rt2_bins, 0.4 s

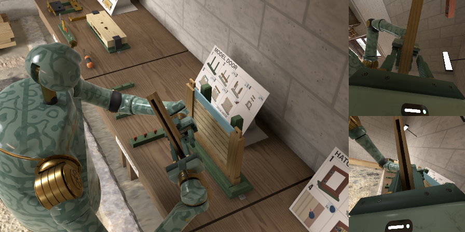R 424 -43 333, -2 99 17, 87 -7 49, 28. L 450 -23 293, -12 -99 6, 87 -8 49, 54. Base. Camera 187 -1024 1323, 17 74 -65, 98 -22 0

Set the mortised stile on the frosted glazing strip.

0 128 128 128 128 128 128 255 126 116 128 128 128 128 129 128 128 128
